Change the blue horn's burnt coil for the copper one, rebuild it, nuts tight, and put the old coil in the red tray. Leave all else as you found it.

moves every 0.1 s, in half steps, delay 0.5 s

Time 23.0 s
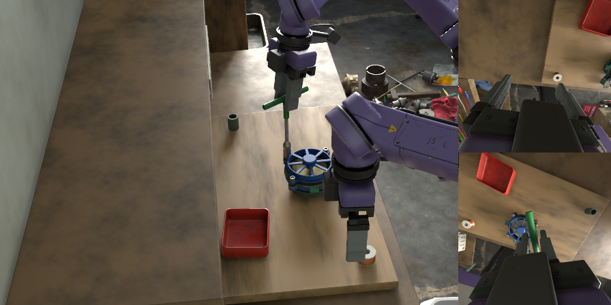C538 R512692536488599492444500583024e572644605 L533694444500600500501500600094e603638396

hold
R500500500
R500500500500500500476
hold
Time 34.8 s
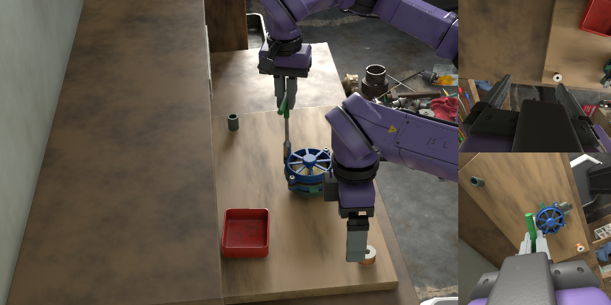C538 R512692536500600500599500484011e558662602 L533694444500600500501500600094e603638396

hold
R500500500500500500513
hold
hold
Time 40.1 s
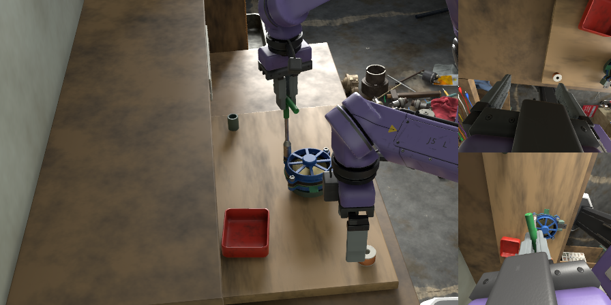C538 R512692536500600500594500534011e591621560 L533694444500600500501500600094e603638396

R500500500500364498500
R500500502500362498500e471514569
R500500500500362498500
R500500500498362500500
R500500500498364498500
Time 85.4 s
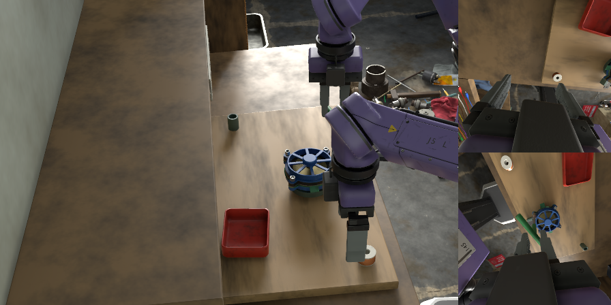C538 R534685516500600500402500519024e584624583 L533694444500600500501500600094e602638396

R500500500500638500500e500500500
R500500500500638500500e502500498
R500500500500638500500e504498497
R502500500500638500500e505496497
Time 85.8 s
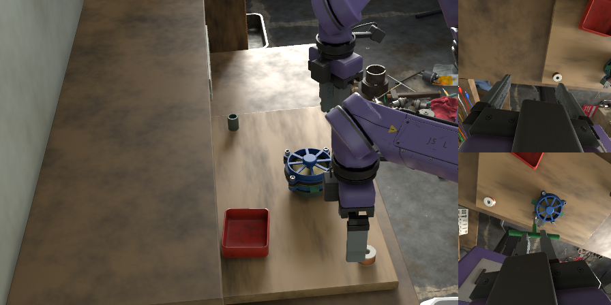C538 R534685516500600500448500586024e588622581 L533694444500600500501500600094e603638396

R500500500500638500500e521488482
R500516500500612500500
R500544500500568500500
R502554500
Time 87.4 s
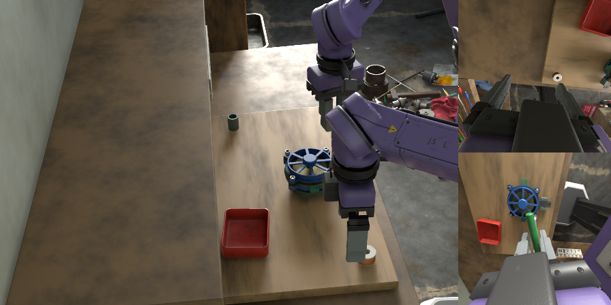C538 R534692516500600500594500534011e591621576 L533694444500600500501500600094e603638396

R498500502498368498500
R498500502498362498500e445542550
R500500500500362500500
R500500500500362500500e445550540
R500500500500362500500
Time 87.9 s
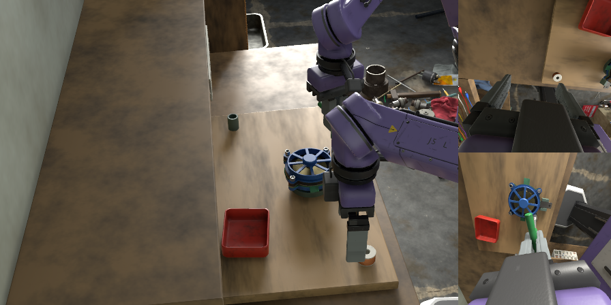C538 R534692516500600500588500547011e589621578 L533694444500600500501500600094e603638396

R498500502498362500500e449554533
R498500502498362500500
R500498500498364500500e453556522
R500498500500364500500
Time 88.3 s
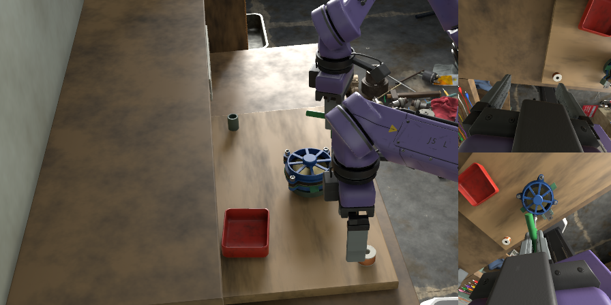C538 R534692516501600500526500597011e579628586 L533694444500600500501500600094e603638396

R500498500500362500500e458558513
R500500500498362500500
R500500500498362500500e461560508
R500500500498362500500
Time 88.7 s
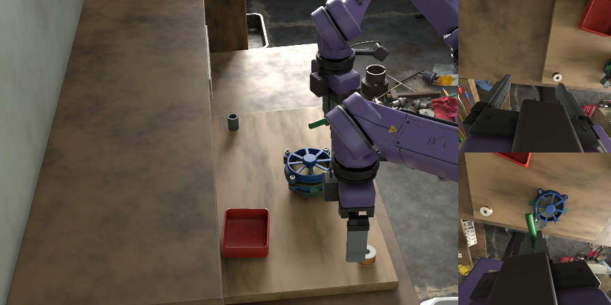C538 R534692517501600500446500584011e571637592 L533694444500600500501500600094e603638396

R500500500500362500500e463562497
R500500500500362500500
R500500500498362502500
R500500500498362500500e472560491
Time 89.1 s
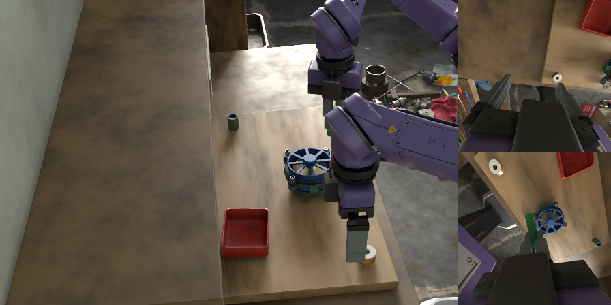C538 R534692516501600501401501516011e563647594 L533694444500600500501500600094e603638396

R500500500498362500500
R500500500498364500500e482542491
R500500500498364500500e491522496
R500500500498362502500e498508500
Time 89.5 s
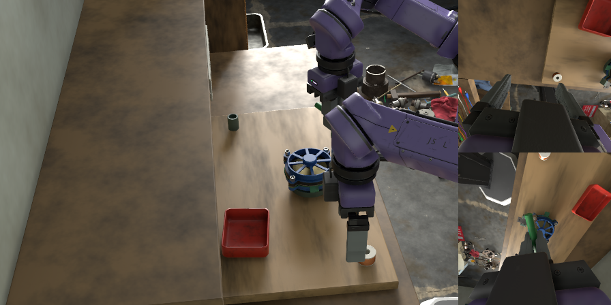C538 R534692516500600501422501437011e557657594 L533694444500600500501500600094e603638396

R500500500498362502500e498508498
R500500498500362500500e500502500
R500500498500362500500e500500500
R500500500498362500500e500498500
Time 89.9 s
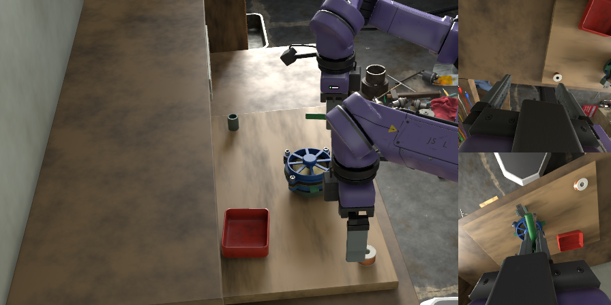C538 R534692517500600500495500400011e553666593 L533694444500600500501500600094e603638396

R500500500498362500500e498506500
R500498500498362500500
R500498500500386500500
R500498500500430500500
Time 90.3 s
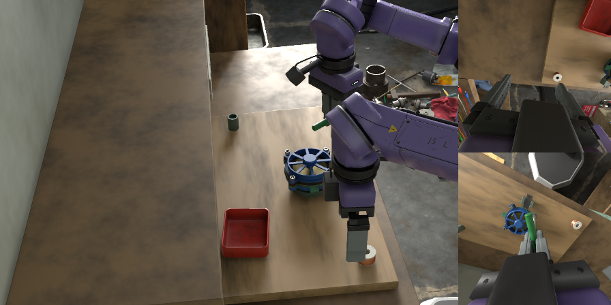C538 R534692517500600500570500429011e552668593 L533694444500600500501500600094e603638396

hold
hold
hold
hold
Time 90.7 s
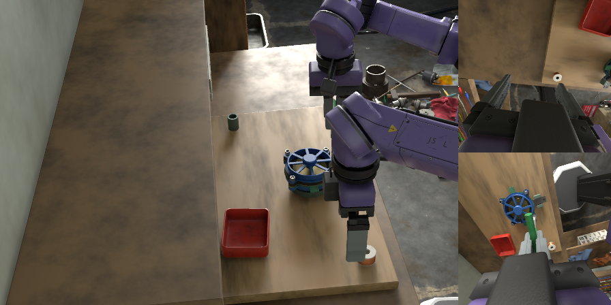C538 R534692517500600500600500494011e552669592 L533694444500600500501500600094e603638396

hold
hold
hold
hold
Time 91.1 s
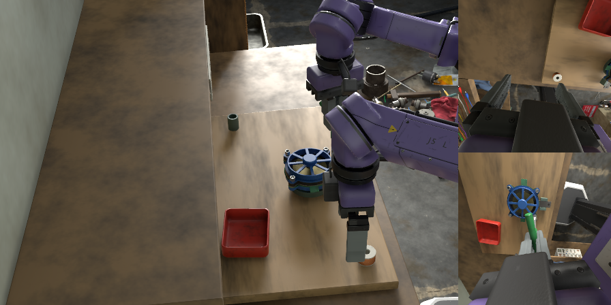C538 R534692517500600500594500535011e551671591 L533694444500600500501500600094e603638396

R500498500500500500513
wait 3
R502484500
R504456499
R504444499500526500500
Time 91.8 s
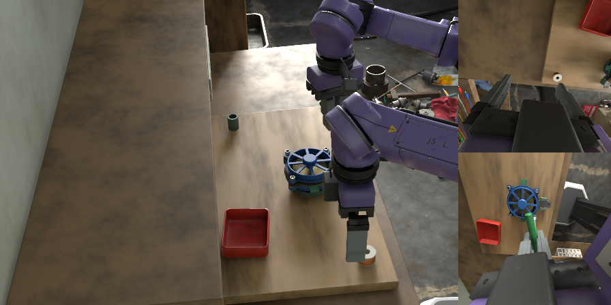C538 R534692516500600500594500534024e551671591 L533694444500600500501500600094e603638396

R502458500500570500500
R502482500500612500500
R498496500500632502500e527448515
R498500502500636502500
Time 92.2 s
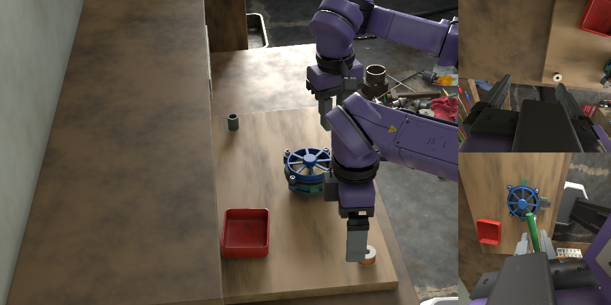C538 R534692516501600500594500534024e551671591 L533694444500600500501500600094e603638396

R500500500500636500500
R500500500500638500500e536444507
R500498500500638500500
R500498500500638500500
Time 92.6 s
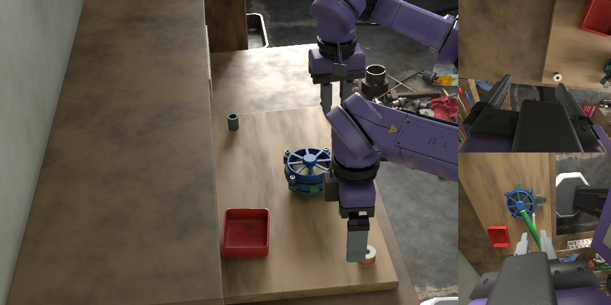C538 R535684516500600500600500502024e554660592 L533694444500600500501500600094e603638396

R500498500500638500500e542444496
R500500500500638500500
R500500500500638500500
R500500500500638500500e546448485
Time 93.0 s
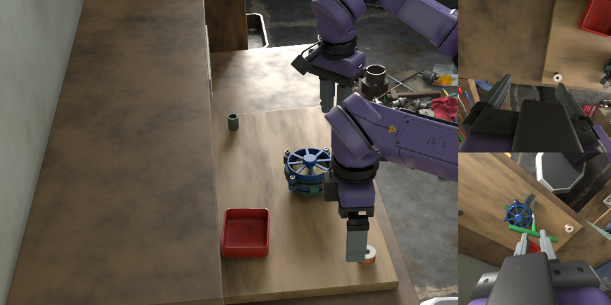C538 R535684516500600500569500427024e560651593 L533694444500600500501500600094e602638396

R502498500500638500500
R500498502502638500500
R500500502502636500500e549454470
R500500500500636500500
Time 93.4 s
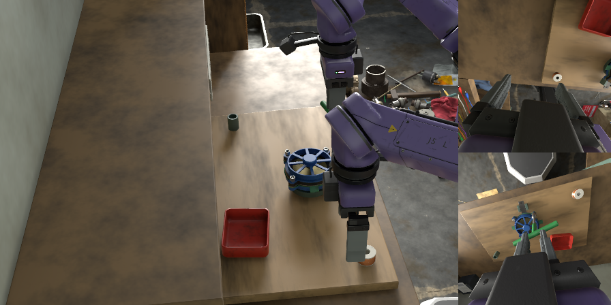C538 R535684516500600500491500400024e567641593 L533694444500600500501500600094e603638396

R500500500500636500500
R500498500500638500500e551462459
R500498500500638500500e537474470
R500500500500638500500e519488484
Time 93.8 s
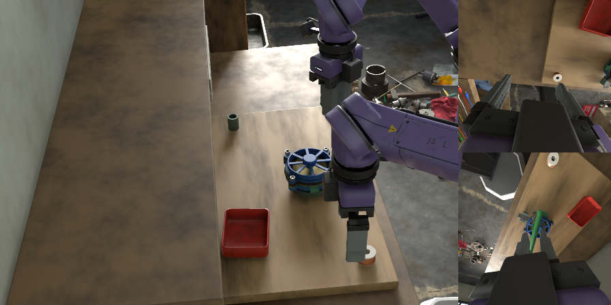C538 R535684516500600500420500440024e576631589 L533694444500600500501500600094e602638396

R500500500500638500500e502498498
R500500502500638500500e496502503
R500500500500638500500e496502503
R500500500500638500500e500500500
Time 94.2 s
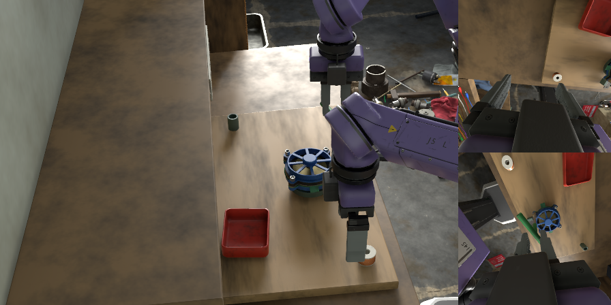C538 R535684517500600500402500519024e585624583 L533694444500600500501500600094e603638396

R500500500500638500500e502498498
R500500500500638500500e504498497
R500500500500638498500e504498497
R500500500500638498500e511494492
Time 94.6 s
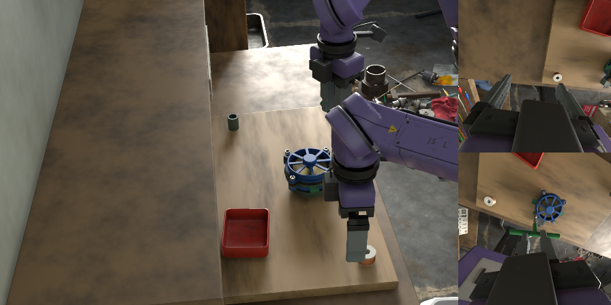C538 R535684516500600500448500586024e587623581 L533694444500600500501500600094e603638396

R500500500500638500500e528484476
R502516500500614500500
R502542500500570500500
R500552500
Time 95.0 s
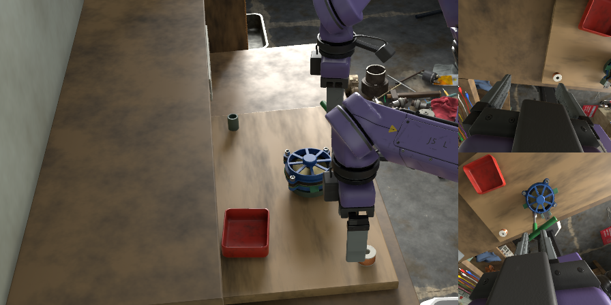C538 R535684516500600500529500596024e588622581 L533694444500600500501500600094e603638396

R498540502
hold
hold
hold
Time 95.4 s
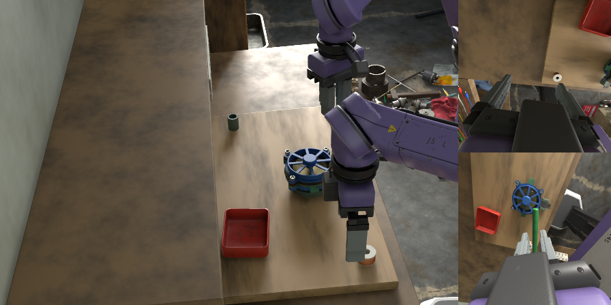C538 R535685516500600500589500545024e591620578 L533694444500600500501500600094e603638396

hold
R500500500500500500476
hold
hold
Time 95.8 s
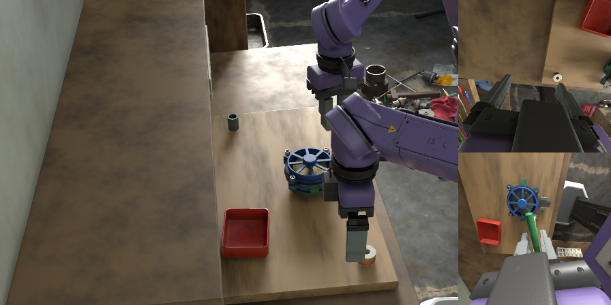C538 R535692516501600499594500534024e591620576 L533694444500600500501500600094e603638396

hold
R500500500500476500500
R500500500500436500500e471516528
R500500500500398500500
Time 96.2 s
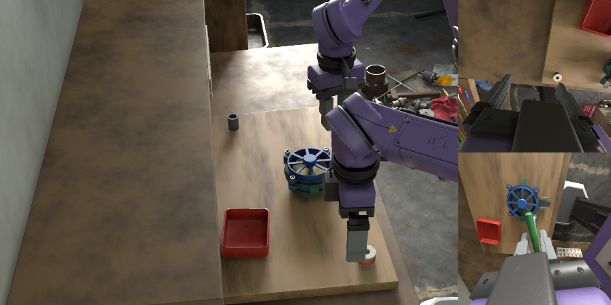C538 R535692516500600499594500534022e591620576 L533694444500600500501500600094e603638396

R500500500500380500500e447534549
R500500500498376500500
R500500500498376500500
R500500500498374500500e451544538
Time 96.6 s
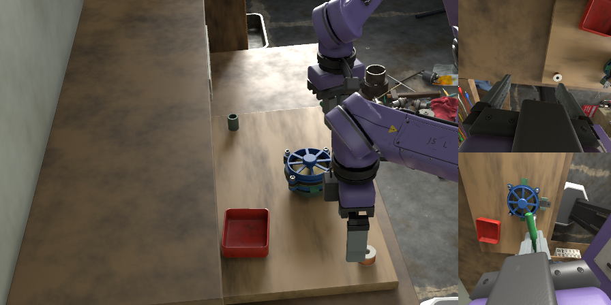C538 R535692516500600500592500540011e591620576 L533694444500600500501500600094e603638396

R500500500500374500500
R498500500500374498500e449550533
R498500500498376498500
R500500500498374498500e454550525
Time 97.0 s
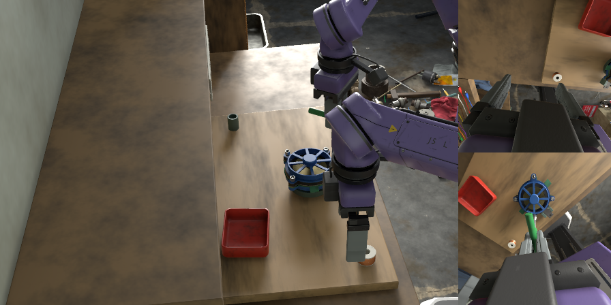C538 R535692516500600500543500590011e583625584 L533694444500600500501500600094e603638396

R500500500498374500500
R502500498498374500500e458552516
R502500498498376500500
R502500498498376500500e462554512
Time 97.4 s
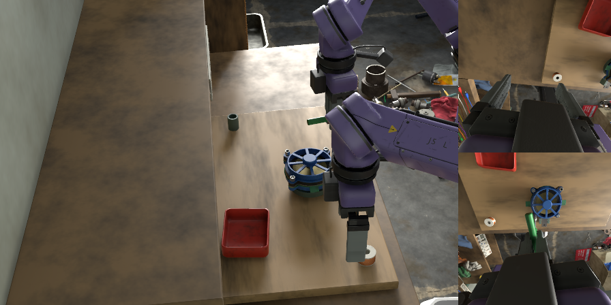C538 R535692516500600501469499595011e575632590 L533694444500600500501500600094e603638396

R500500500498376498500
R500500500498374498500e462558505
R500500498498374498500
R502500498500374498500e467558498
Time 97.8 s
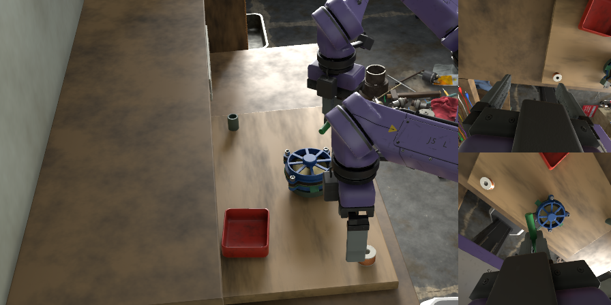C538 R535692517500600501412499547011e568641593 L533694444500600500501500600094e603638396

R502500500500374500500
R502500500500374500500e470558494
R502500500498374498500
R502500500500398498500
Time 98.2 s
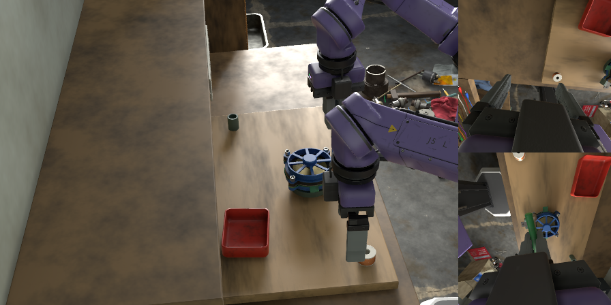C538 R535692517500600501404500473011e561650595 L533694444500600500501500600094e603638396

R500500500500438498500
hold
hold
R502500500
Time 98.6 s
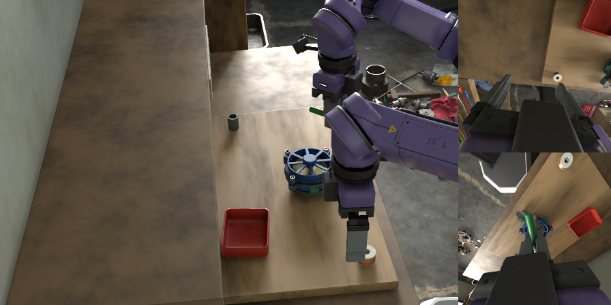C538 R535692517499600501449500414011e556659594 L533694444500600500501500600094e603638396

hold
hold
hold
R502500500
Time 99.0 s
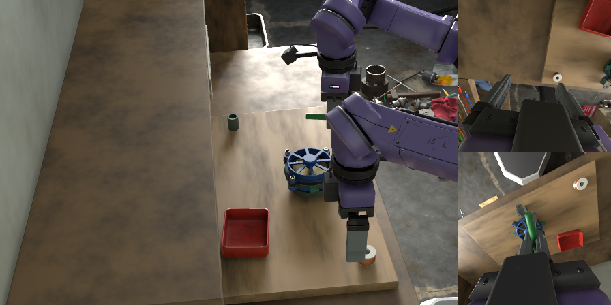C538 R534692517499600500484500401011e553665593 L533694444500600500501500600094e602638396

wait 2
R502484500
R502468498500502500500
R493456495501506504500e507470486
R484462491502512510500e504474481
R469476486505518517500
R458490484507526523500
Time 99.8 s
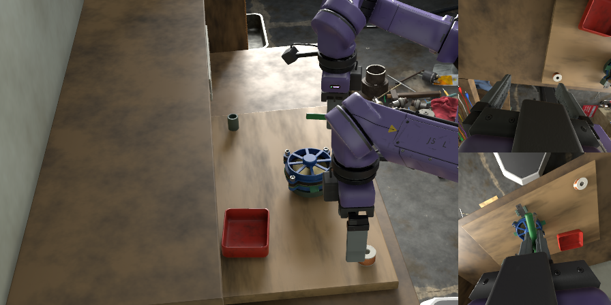C538 R535692517499600500484500401011e553665593 L533694444500600500501500600094e602638396

R451500481509528527500
R454502483507530527500
R462504483507524523500
R473504487504520518500
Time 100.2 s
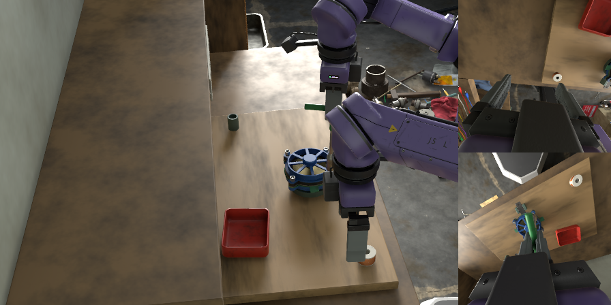C538 R533685515496600501479500402011e554661591 L533694444500600500501500600094e603638396

hold
hold
R500498500500500502500
hold
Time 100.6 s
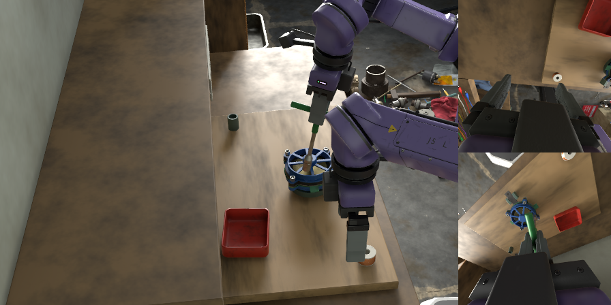C538 R525685512482598508463501407011e554657586 L533694444500600500501500600094e603638396

hold
R500514500500502500500
R500526502500502498500e491522504
R498532502
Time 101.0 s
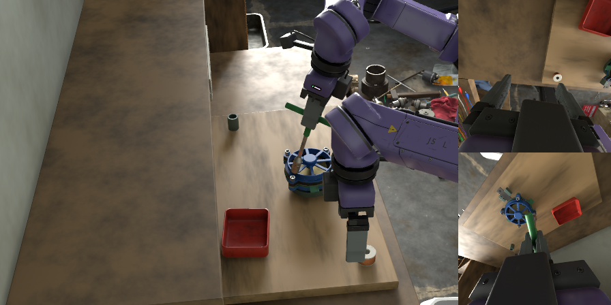C538 R522686511477597511457500410011e554656583 L533694444500600500501500600094e603638396

R498526502
R496516503
R495506503
R491504506
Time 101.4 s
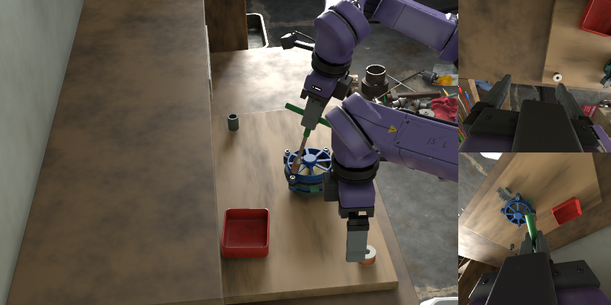C538 R522687511477597511457500410011e554656583 L533694444500600500501500600094e603638396

R483504507500500498500
R478502511496500493500
R474502513495500487500
R471500516492500481500
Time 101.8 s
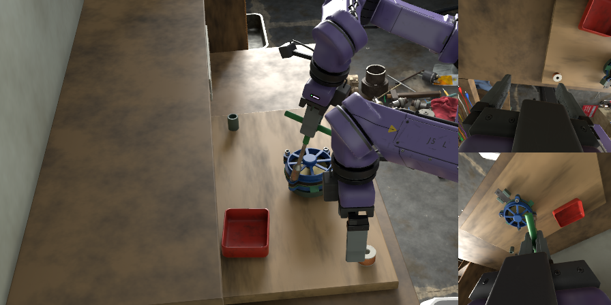C538 R522691511477597511456500410011e553660584 L533694444500600500501500600094e603638396

R471496516490500480500
R474496513490500482500
R480498512491500484500
R485498507494500489500
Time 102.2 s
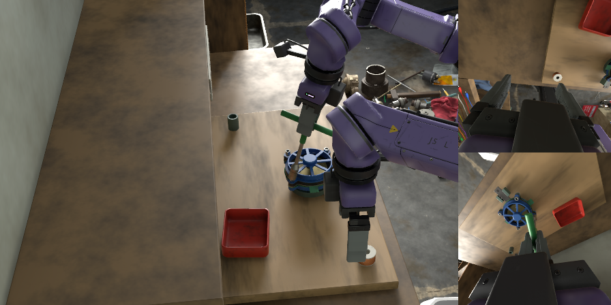C538 R520691512479597510457500410011e552661585 L534694444500600500501500600094e603638396

R493500504496500493500
R498500500500500498500
hold
hold
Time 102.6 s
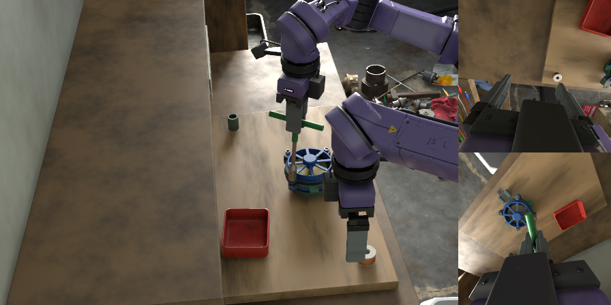C538 R515691515495600502457500410011e552663585 L533694444500600500501500600094e603638396

hold
R500500502500500498500
R498504500500494498500
R498504500500456498500
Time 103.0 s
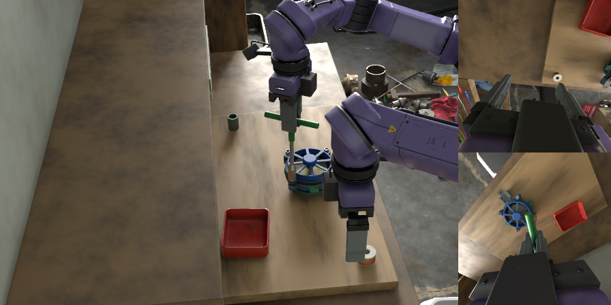C538 R514691515499600500457500410011e551664585 L533694444500600500501500600094e603638396

R500502500500414500500e496516499
R500500500500382500500e495514497
R500500502500372500500e498506498
R500500502500370500500e500502502
R500500502500370500500e500500502
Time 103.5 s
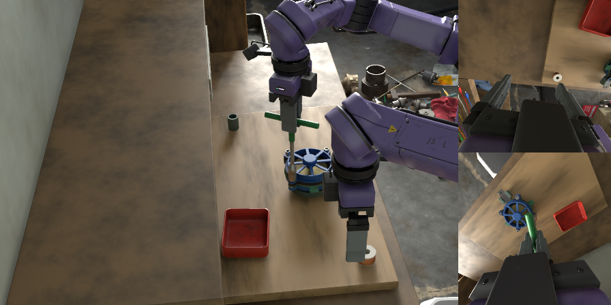C538 R514691515499600500457500410011e551664585 L533694444500600500501500600094e602638396

R500500500500370500500e500500498
R500500500502370500500e502496500
R500500500500368500500e502494500
R502500502500370500500
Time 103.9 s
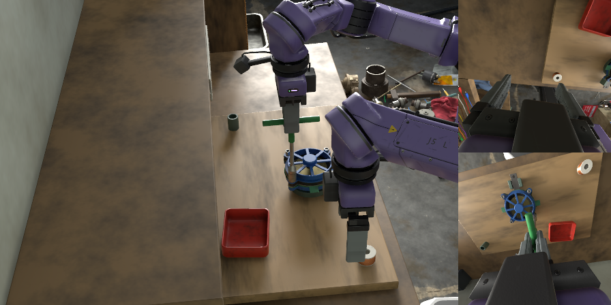C538 R513692515500600500515500401011e550667585 L533694444500600500501500600094e603638396

R500500502500370500500
R500500502500376500500
R500500502502412500500
hold
